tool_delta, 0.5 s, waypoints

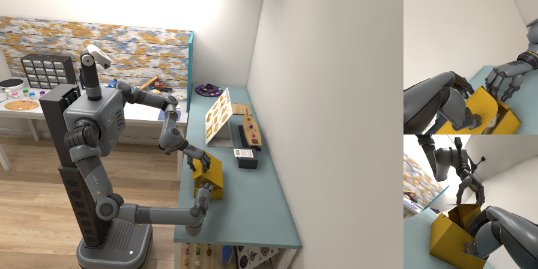R 77 911 831, 25 57 78, 16 -82 55, 20, tips 17 28 124, 25 65 124, 6 65 124, -14 66 121. L 47 827 906, 31 94 -12, -89 33 30, 47, tips 17 -14 124, 26 -78 124, 6 -77 124, -15 -77 121. Base. Camera 1838, 4 56 83, 100 -7 0

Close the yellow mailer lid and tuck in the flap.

R499490504502501502485t500500500i500501500m500484493r500500500 L499497504501499499478t500487499i500502501m500502500r500504500 B500500500
